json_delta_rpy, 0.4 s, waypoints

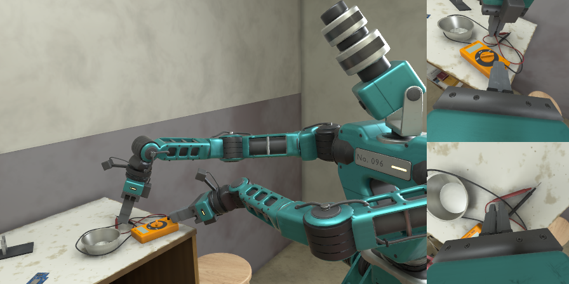R 631 -383 34, 37 -10 -92, -26 -97 0, 6. L 502 -307 40, 72 -58 -38, -63 -78 0, 0. Camera 717 588 439, -35 -91 -21, -93 36 -6

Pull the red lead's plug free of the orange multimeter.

{"right": {"position": {"x": 9.4, "y": -3.9, "z": -16.6}, "rotation": {"roll": 0.1, "pitch": 0.0, "yaw": -0.1}, "grip": 0.22}, "left": {"position": {"x": 1.1, "y": 1.3, "z": -10.6}, "rotation": {"roll": 1.0, "pitch": 1.3, "yaw": 0.3}}}
